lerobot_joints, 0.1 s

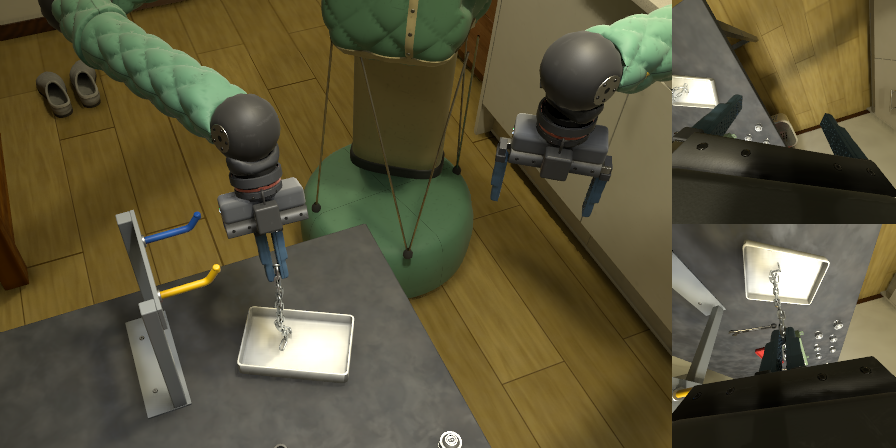R joints 96 28 -87 87 -96 72 -152, 936 -10 189, 35 24 -90, -53 85 3, 7. L joints 115 51 -100 95 106 -97 44, 802 328 285, 0 0 -100, 0 100 0, 110. Torso joints 533. Camera 1521 227 996, -64 -16 -75, -25 97 0
{"right_j1.pos": 95.8, "right_j2.pos": 28.4, "right_j3.pos": -87.2, "right_j4.pos": 86.8, "right_j5.pos": -96.0, "right_j6.pos": 72.3, "right_j7.pos": -151.8, "right_grip.pos": 7, "left_j1.pos": 114.5, "left_j2.pos": 51.2, "left_j3.pos": -100.4, "left_j4.pos": 95.4, "left_j5.pos": 105.6, "left_j6.pos": -97.1, "left_j7.pos": 43.8, "left_grip.pos": 100, "t1.pos": 532.5}

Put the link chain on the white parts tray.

{"right_j1.pos": 93.7, "right_j2.pos": 27.9, "right_j3.pos": -88.2, "right_j4.pos": 87.2, "right_j5.pos": -98.1, "right_j6.pos": 70.3, "right_j7.pos": -150.7, "right_grip.pos": 0, "left_j1.pos": 114.5, "left_j2.pos": 51.2, "left_j3.pos": -100.4, "left_j4.pos": 95.4, "left_j5.pos": 105.6, "left_j6.pos": -97.1, "left_j7.pos": 43.8, "left_grip.pos": 100, "t1.pos": 532.6}
